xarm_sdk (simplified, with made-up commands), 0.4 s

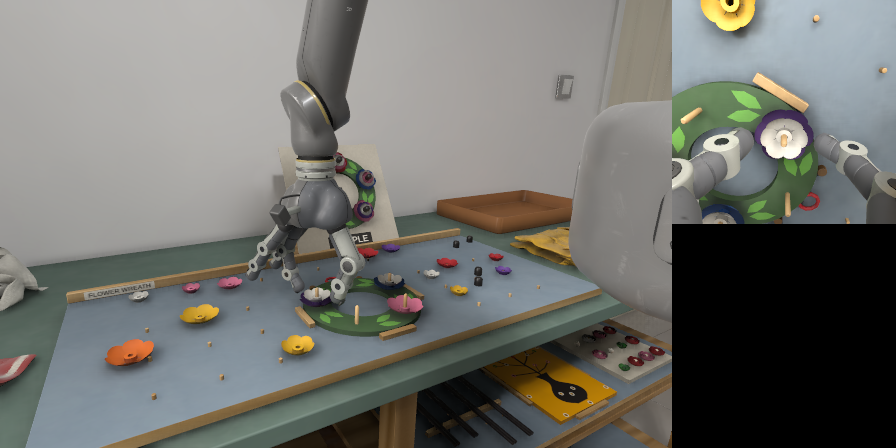R 575 17 60, 0 0 -100, 94 34 0, 56, tips 0 -40 176, 30 114 165, 0 38 178, -30 115 165. Base. Camera 79 352 327, 77 -58 -27, -60 -80 0
arm.set_servo_cartesian([574.9, 17.0, 60.5, 179.9, 0.1, 110.1])
arm.set_gripper_position(310)
arm.move_thumb(0.0, -40.4, 176.2)
arm.move_index(30.3, 114.3, 165.3)
arm.move_middle(0.0, 38.5, 178.4)
arm.move_ring(-30.3, 114.8, 164.8)
base.move(0.0, 0.0, 0.0)

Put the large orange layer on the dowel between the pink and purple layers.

arm.set_servo_cartesian([575.0, 17.0, 63.9, 179.8, 0.1, 110.2])
arm.set_gripper_position(354)
arm.move_thumb(0.0, -44.7, 176.2)
arm.move_index(30.3, 124.0, 157.0)
arm.move_middle(0.0, 42.3, 178.4)
arm.move_ring(-30.3, 124.9, 157.0)
